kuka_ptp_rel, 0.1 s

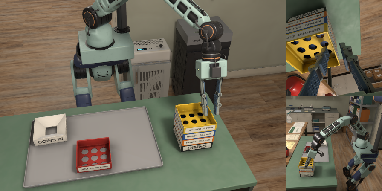R joints -37 44 -6 68 -15 49 45, 654 333 144, 42 -4 -91, 6 100 -1, 30. Torso joints 349. Base. Camera 1360 -93 864, -75 18 -64, 23 97 1

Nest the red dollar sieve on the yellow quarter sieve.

PTP_REL {A1 0.90, A2 -1.87, A3 0.17, A4 0.95, A5 0.23, A6 0.63, A7 -1.20}
